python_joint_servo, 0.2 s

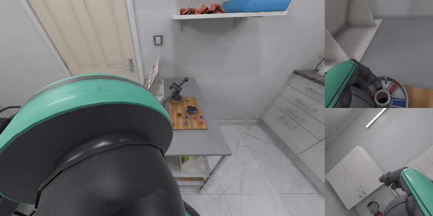R joints 49 12 7 128 13 -70 74, 511 -246 642, 82 57 4, 51 -76 40, 96, tips 15 -12 123, 21 106 124, 4 106 125, -13 107 122, -28 104 102. L joints 18 37 19 65 -1 -58 83, 485 694 53, 47 5 -88, 11 -99 0, 24, tips 15 -20 124, 15 -74 126, 7 -44 74, -10 -40 66, -22 -39 60. Torso joints 352. Base. Head 63 40. Camera 53 76 568, 33 69 -65, 89 -45 -3
right.servo_j([0.863, 0.217, 0.122, 2.232, 0.229, -1.226, 1.297])
right.gripper.move(0.096)
right.move_thumb(0.015, -0.012, 0.123)
right.move_index(0.021, 0.106, 0.124)
right.move_middle(0.004, 0.106, 0.125)
right.move_ring(-0.013, 0.107, 0.122)
right.move_little(-0.028, 0.104, 0.102)
left.servo_j([0.322, 0.649, 0.330, 1.129, -0.013, -1.021, 1.454])
left.gripper.move(0.024)
left.move_thumb(0.015, -0.020, 0.124)
left.move_index(0.015, -0.074, 0.126)
left.move_middle(0.007, -0.044, 0.074)
left.move_ring(-0.010, -0.040, 0.066)
left.move_little(-0.022, -0.039, 0.060)
torso.move(0.352)
base.move(0.000, 0.000, 0.000)
head.move(1.103, 0.690)

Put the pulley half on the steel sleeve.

right.servo_j([0.863, 0.218, 0.122, 2.234, 0.229, -1.226, 1.297])
left.servo_j([0.333, 0.642, 0.322, 1.098, -0.028, -0.994, 1.463])
left.move_index(0.015, -0.074, 0.125)
left.move_little(-0.021, -0.039, 0.060)
